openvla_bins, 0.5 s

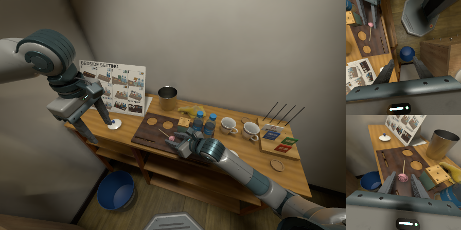R -5 120 710, -57 -3 82, 71 -52 48, 54. L -242 52 462, 0 67 74, -30 71 -64, 68. Base. Camera 655, 0 -67 -74

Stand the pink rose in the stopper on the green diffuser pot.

128 130 130 129 127 128 107 128 128 128 128 128 128 135 128 128 128
